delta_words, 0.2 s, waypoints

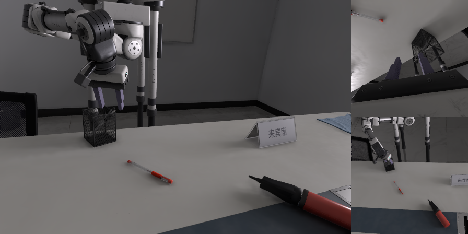R -172 218 628, 3 93 36, -100 0 9, 46. Camera 372, 3 36 93, 100 -8 0

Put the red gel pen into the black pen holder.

R right 13 down 9 near 15 tipnear 5 ccw 9
